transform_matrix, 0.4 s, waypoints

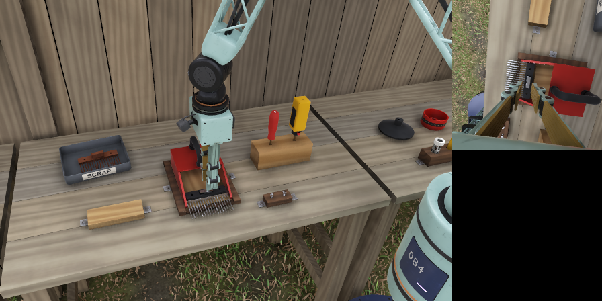R 572 -392 84, 0 0 -100, 0 -100 0, 27. Base. Camera 807 396 825, -26 -74 -61, -95 31 3
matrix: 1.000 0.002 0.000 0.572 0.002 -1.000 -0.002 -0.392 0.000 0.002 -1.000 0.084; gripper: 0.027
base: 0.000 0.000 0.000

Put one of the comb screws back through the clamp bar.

matrix: 1.000 0.002 -0.005 0.428 0.002 -1.000 0.001 -0.339 -0.005 -0.001 -1.000 0.089; gripper: 0.022
